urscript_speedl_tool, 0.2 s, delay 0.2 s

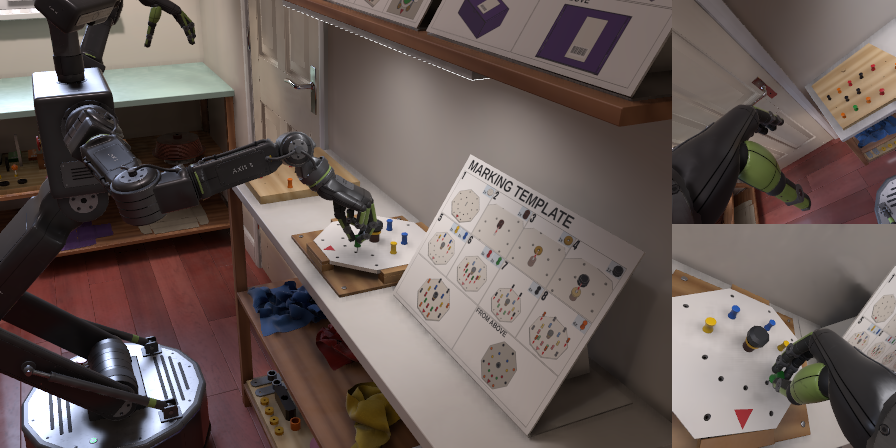R 39 613 1254, 8 100 -1, 100 -8 -3, 2, tips 15 40 124, 25 57 126, 6 55 125, -10 43 56, -22 42 51. L -447 342 1885, 0 100 0, -92 0 -38, 96, tips 15 12 123, 21 -106 124, 4 -106 125, -13 -107 122, -28 -104 102. Base. Camera 685, 0 42 91, 100 0 0

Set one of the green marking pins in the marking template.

speedl(in_tool([-0.004, -0.003, 0.016, 0.00, 0.00, 0.00]), a=5) # right
rq_move(255) # right
set_thumb([0.000, 0.010, -0.010]) # right
set_index([-0.005, -0.005, -0.005]) # right
set_middle([0.000, -0.009, -0.006]) # right
set_ring([0.000, 0.000, 0.000]) # right
set_little([0.000, 0.000, 0.000]) # right
speedl(in_tool([0.000, 0.000, 0.000, 0.00, 0.00, 0.00]), a=5) # left
rq_move(0) # left
set_thumb([0.000, 0.000, 0.000]) # left
set_index([0.000, 0.000, 0.000]) # left
set_middle([0.000, 0.000, 0.000]) # left
set_ring([0.000, 0.000, 0.000]) # left
set_little([0.000, 0.000, 0.000]) # left
set_base([0.000, 0.000, 0.00])
